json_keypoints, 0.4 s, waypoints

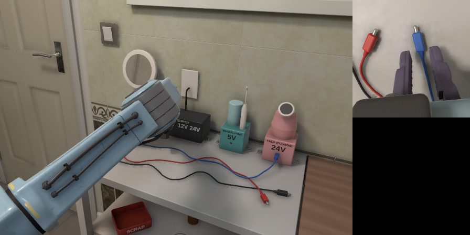R 707 155 42, -10 45 -89, 98 21 0, 22. Base. Camera -16 -367 522, 81 41 -42, 45 -89 2
{"arm": {"points": [719.1, 101.2, 148.4, 686.9, 150.5, 41.7, 728.0, 159.4, 41.7]}, "base": [0.0, 0.0, 0.000]}

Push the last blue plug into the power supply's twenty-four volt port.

{"arm": {"points": [721.6, 110.6, 119.3, 686.5, 157.8, 12.6, 726.9, 169.2, 12.6]}, "base": [0.0, -0.2, 0.000]}
